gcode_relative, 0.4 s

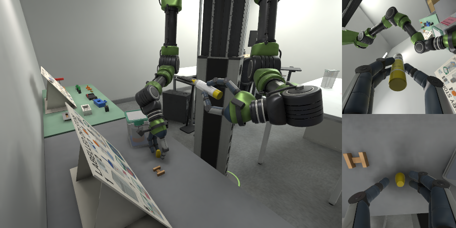R 489 -48 23, 0 0 -100, -41 -91 0, 41, tips 0 -29 145, 12 29 146, -12 28 146. L 480 145 311, -37 -91 21, 54 -39 -75, 16, tips 0 16 144, 12 -17 146, -12 -15 146. Base. Camera 989 316 457, -79 -48 -39, -51 86 -1

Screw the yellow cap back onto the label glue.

T1 G91 G1 X0.1 Y0.0 Z-0.6 A0.0 B0.0 C0.0 S33.3
T1 M100 (thumb) 0.0 2.6 0.6
T1 M100 (index) 0.0 -3.5 1.1
T1 M100 (middle) 0.0 -2.8 0.6
T2 G91 G1 X0.0 Y0.0 Z0.0 A0.0 B0.0 C0.0 S1.0
